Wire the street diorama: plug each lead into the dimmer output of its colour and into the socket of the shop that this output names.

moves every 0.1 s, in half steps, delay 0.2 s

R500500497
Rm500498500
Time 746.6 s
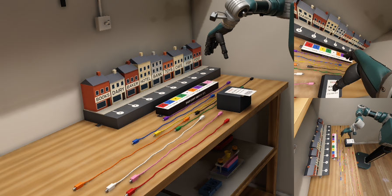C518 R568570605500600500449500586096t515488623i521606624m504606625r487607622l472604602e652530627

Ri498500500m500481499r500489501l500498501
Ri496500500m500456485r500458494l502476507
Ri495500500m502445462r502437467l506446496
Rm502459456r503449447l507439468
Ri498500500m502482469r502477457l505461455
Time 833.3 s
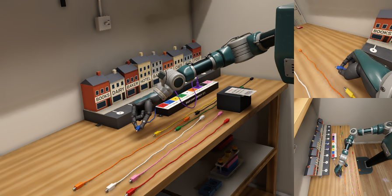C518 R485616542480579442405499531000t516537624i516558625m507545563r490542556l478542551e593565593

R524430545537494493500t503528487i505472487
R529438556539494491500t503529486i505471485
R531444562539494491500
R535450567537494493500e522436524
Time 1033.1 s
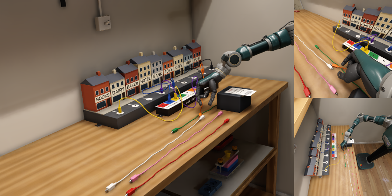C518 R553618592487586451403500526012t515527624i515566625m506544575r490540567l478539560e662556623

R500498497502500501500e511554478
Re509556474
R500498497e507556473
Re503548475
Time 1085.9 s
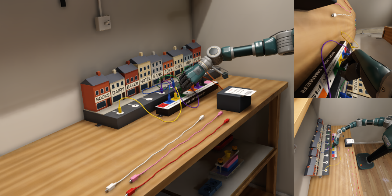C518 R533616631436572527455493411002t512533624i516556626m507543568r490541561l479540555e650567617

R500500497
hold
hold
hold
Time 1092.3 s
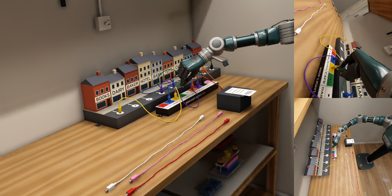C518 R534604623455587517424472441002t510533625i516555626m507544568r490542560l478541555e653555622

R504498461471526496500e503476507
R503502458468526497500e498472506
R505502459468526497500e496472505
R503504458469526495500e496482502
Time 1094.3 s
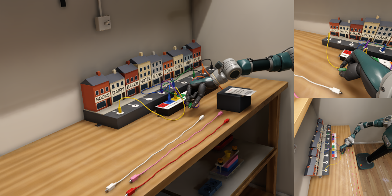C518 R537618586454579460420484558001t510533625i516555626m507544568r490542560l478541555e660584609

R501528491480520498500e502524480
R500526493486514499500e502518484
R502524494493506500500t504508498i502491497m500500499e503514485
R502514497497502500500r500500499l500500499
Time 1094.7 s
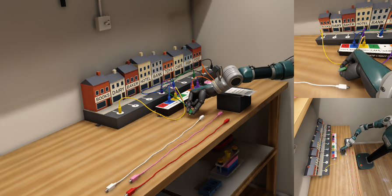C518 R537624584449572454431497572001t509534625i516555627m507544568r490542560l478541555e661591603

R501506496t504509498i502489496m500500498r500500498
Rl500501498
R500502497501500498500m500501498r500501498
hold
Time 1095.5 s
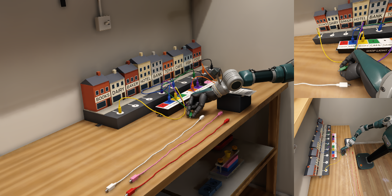C518 R537627584447570452433500574000t508535624i518555626m507545565r490543557l478541553e662593601

Rt500498500
R501496498t500497500i500501499
R501494498t501497500i500501499
Rt502494500i499506499m500499502r500499501l500499501
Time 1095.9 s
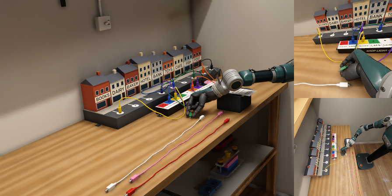C518 R537627583448571452433500574002t508534624i517558627m507545565r490543557l478541553e662593601

R500496497t505490500i498512499m500499505r500498504l501498503
Rt505493500i498509499m500499507r500499504l500499502
Rt505498501m500498504r500499503l500500502
R500496497500498500500t503503500i499500500m499500505r500499505l501499505
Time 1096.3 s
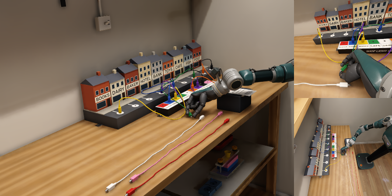C518 R537626584448571453433500574011t510528624i517563626m507544567r490541559l478540554e662593602

R500490500503492500500t503511499i501492499m499500502r500499504l501499504
R499484502504484498500t501502500i500499500m500501502r500500503l501499503
R499478504507476497500t501506499i501495499
R500472507507468497500t500496501i499502501r500500501
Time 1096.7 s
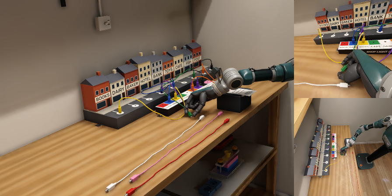C518 R537626584449571452431500573012t515528624i515567625m506543573r490540565l479539559e661591603

R499470512510464497500
R500472517510464497500
R501476518510464497500
R500478520510464497500
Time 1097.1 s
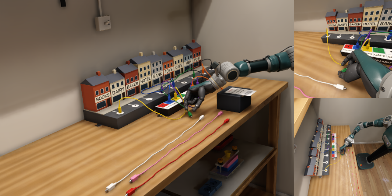C518 R537621585461574446418498557011t515529624i515566625m507544574r490540566l479539559e658580612

R499482522510464497500
R500486520510464497500
R500490517510462497500
R499494514510462497500
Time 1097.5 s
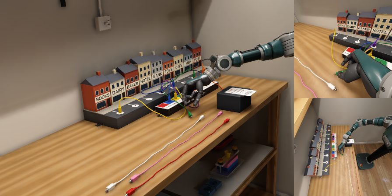C518 R537616590477579443406497534013t515527625i515566626m507544574r490540566l479539559e654568617

R499500512510462497500
R500506510510464497500
R501510506510466497500
R500512500508468499500
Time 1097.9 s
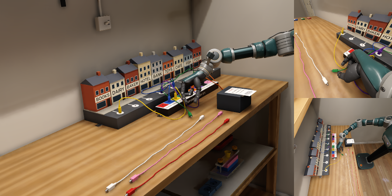C518 R538616594494583444400498508013t515527625i515566626m507544574r490540566l479539559e647567616

R500512497507474500500e464496489
R501510496506482499500
R501506496
hold
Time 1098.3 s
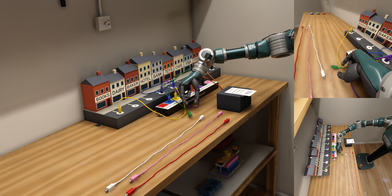C518 R538618595507586449401499485013t515527625i515566626m507544574r490540566l479539559e640567613

hold
R501498498
hold
hold
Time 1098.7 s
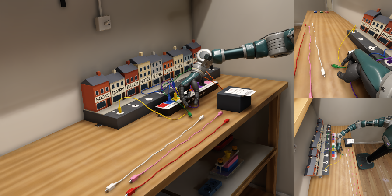C518 R539619595509586450402500482013t515527625i515566626m507544574r490540566l479539559e638567613

hold
R491510479501494498500
R483522463503490500500
R481528459502490501500
R490528470502494501500
R498528479
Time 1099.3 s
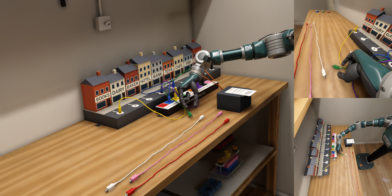C518 R537621592511587451402500478013t515527625i515566626m507544574r490540566l479539559e635568611

R502528487
R503516492
R501504496
hold
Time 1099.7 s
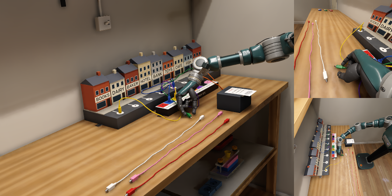C518 R536627587512587452403500476013t515527625i515566626m507544574r490540566l479539559e633571608

hold
R502502497t499503500i500497500
Rt499507500i500494500
R504502498i500494500
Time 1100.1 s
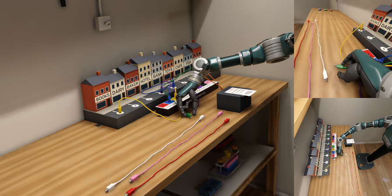C518 R536628587512587452403500476013t516527625i515566626m507544574r490540566l479539559e633571608

R504502498t499507500i501493500
Rt499507499i501493499
Rt499507499i501493499
R501502496t499504499i501496499
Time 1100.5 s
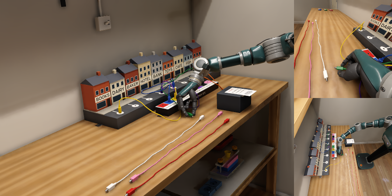C518 R536628587512587452403500476005t516532625i515560626m507544574r490540566l479539559e633571608

Rt499509497i501492497m500500498r500500498l500501499
Rm500500497r500500497l500500497
Ri501492498m500500497
Rm500500497r500500497l500500497
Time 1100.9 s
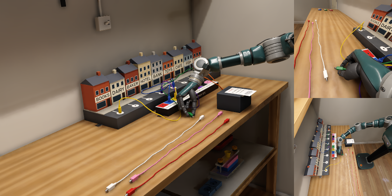C518 R536628587512587452403500476002t516533625i516557626m507544574r490540566l479539559e633571608

hold
Rt500511497i502490497m500500497r500501498
Rt500521493i503481492m500500497r500501498l500501499
Rt502531487i506472486m500500497r500501498l500501498
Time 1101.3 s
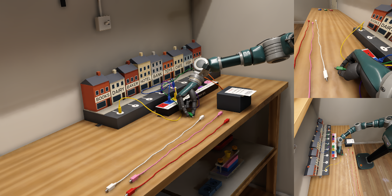C518 R536628587512587452403500476002t516534625i516557626m507544570r491540562l479539556e633571608

Rt502532485i506469484m500500497r499500497
Rt502532485m500500497r499500497l501501498
Rl500501498
Rm500501498r500501498
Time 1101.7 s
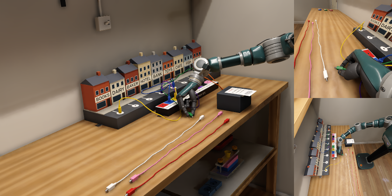C518 R536628587512587452403500476000t517536625i516556626m507544566r490541559l478540554e633572608

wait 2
Rt502529487i505471485
Rt500517494i502484493m500498503r500500503l501499502
R502498497t499503498i500498498m500499508r500499508l501498506
Rt499497500i500504500m499499509l500499504
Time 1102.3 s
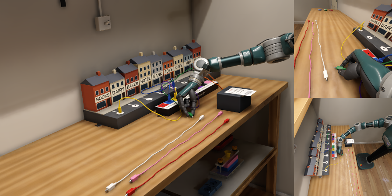C518 R536628587512587452403500476000t517536624i516556626m507545563r490542557l478541552e633572608

Rt499497500
Rt499498500i500503500r500500502l500500502
Rt498498500m500500502r500500502
Ri499500500
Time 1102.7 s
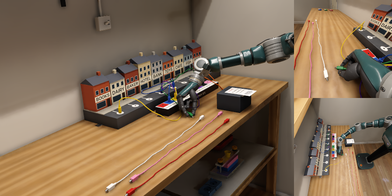C518 R536628587512587452403500476003t516534624i516560626m506543572r490541564l478540556e634572608

R500498497t499504500i500495500l501500502
hold
Ri501494500
Rt500507498i501492497
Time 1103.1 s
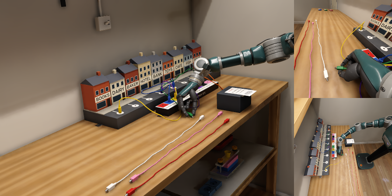C518 R536628587512587452403500476004t515533624i515560626m506543574r490541566l478539559e634572608

Rt502519493i504480492m500500497r500500497l500500498
Rt504530487i506470485
Rm500500497r500500497l501500497
Rt502520493i501479492m500500497r500500497
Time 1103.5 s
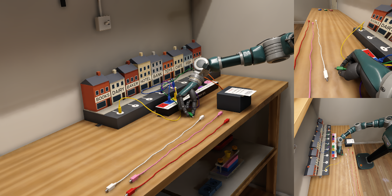C518 R536628587512587452403500476000t515535624i517557626m506543574r490541566l479539559e633571608

Rt502515495i502485494m500500497r500500497l501501498
Rm500500497r500500497l500500498
Rt503516495m500500497r500500497l500500498
Ri501484494m500500497l500500498
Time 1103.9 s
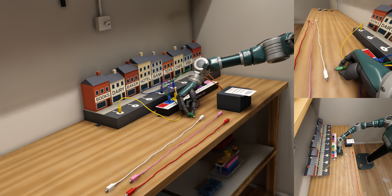C518 R536627587512587452403500476000t514536624i523555626m506543569r490541562l479540556e633571608

Rm500500497r500501497l500501498
hold
Rm500501498r500501498l500501498
Rt502514495i501485494l500500499
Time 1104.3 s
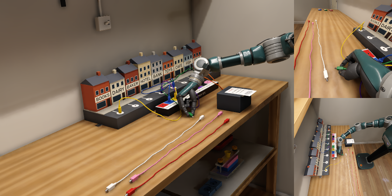C518 R536627587512587452403500476000t514536624i518557626m506544566r490541559l479540553e633571608

Rt502507498i500492497m500500504r500500502l500500502
Rt501500500i499500499m500500506r500499507l500499503
Rt501497500i499504500m500500506r500499506l500498506
Ri499503499m500500506
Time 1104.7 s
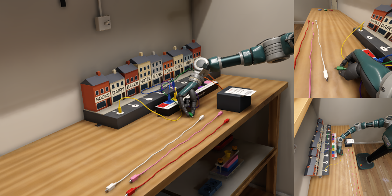C518 R536627587512587452403500476000t514535624i518557626m506544566r490541558l478541553e633571608

Ri498502499m500499505r500500502l501499504
Rm500500502r500500502
Rt500499500i499500500m500500501r500500502
R500498497500494500500
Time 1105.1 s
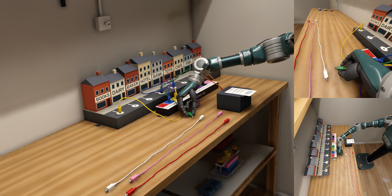C518 R536628587512587452403500476004t515533624i516561625m506543574r490540564l479539559e633571608

R498498499500482500500
R497496498500472500500
R497496498500470500500t500501500
R497496498500476500500
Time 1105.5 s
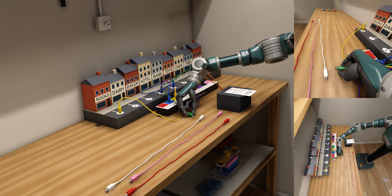C518 R536628587516587453405500468005t515533624i516561625m506544574r490540566l479539559e631571607

hold
R501498498500496500500l500501501
R502498497
hold
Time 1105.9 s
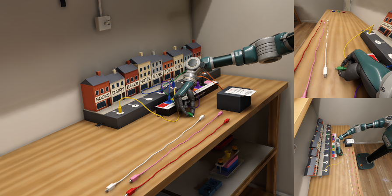C518 R536627587522587455410500455004t515533624i516561625m506544574r490540566l479539559e624570603

hold
hold
R500498497504494501500
R500498497508486503500
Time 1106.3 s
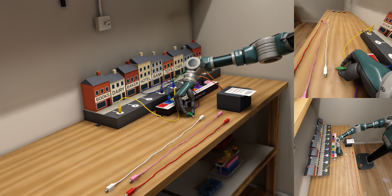C518 R536627587522587455411500455004t515533624i516561625m506544574r490540566l479539560e624570603

R499498494510480507500
R500500493511476508500
R500500493513476507500
R499498494511478505500l500500499
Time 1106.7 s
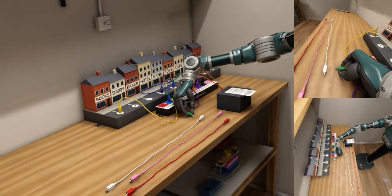C518 R536627587523590462416499446004t515533624i516561625m506544574r490540566l479539560e622569602

R501498496508480506500r499500500
R501498496506486505500
R502498494506492502500
Rl500499500
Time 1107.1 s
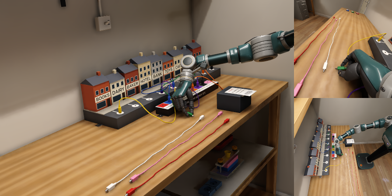C518 R536627587524593472425500434004t515533624i516561625m506544574r490540566l479539559e618567600

hold
hold
hold
R501486498t500494500i500505500l501500501e496488505
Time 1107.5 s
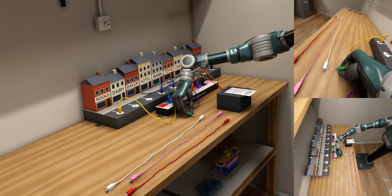C518 R536627587524594474426501433004t515533624i516561625m506544574r490540566l478538559e618567600

R501472498500502500500
R498464503499506502500i499505500
R495468506497510500500r501500500l500501500
R493474510498512499500
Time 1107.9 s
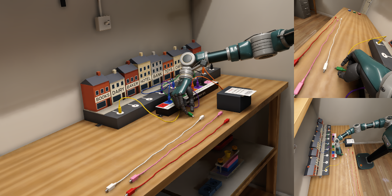C518 R535623587524594474425501433011t515528624i516565625m506544574r490540566l479538560e618565602

R493482507500512500500
R496490502
R500496500
hold
